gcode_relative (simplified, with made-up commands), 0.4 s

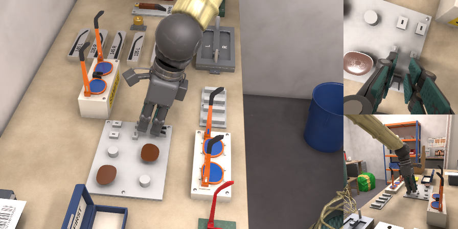R 752 126 48, 24 4 -97, 14 -99 0, 22. Camera 566 748 684, 16 -71 -69, -97 -24 2

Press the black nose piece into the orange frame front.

G91 G1 X-0.1 Y0.2 Z-1.3
